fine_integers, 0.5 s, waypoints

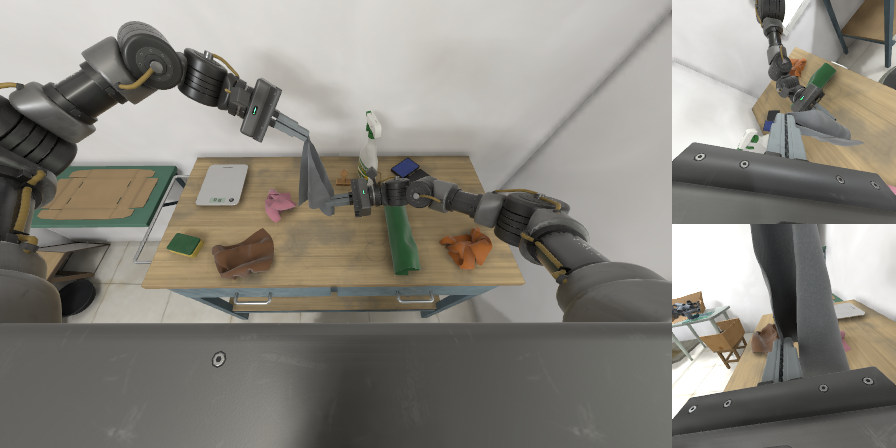R 531 20 1021, -7 99 -13, 100 8 4, 2. L 560 75 1240, -7 -85 -53, -42 51 -76, 2. Base. Head 0 59. Camera 119 0 1573, 52 0 -86, 0 -100 0
53086,2025,102097,-12294,-13675,-11204,195,55969,7543,124043,4971,-24871,13548,166,0,0,0,-15,10283

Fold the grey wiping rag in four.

53365,-2576,104282,-14847,-16425,-11567,0,55138,9718,122884,8479,-24935,13738,0,1,1,-2,-14,10281
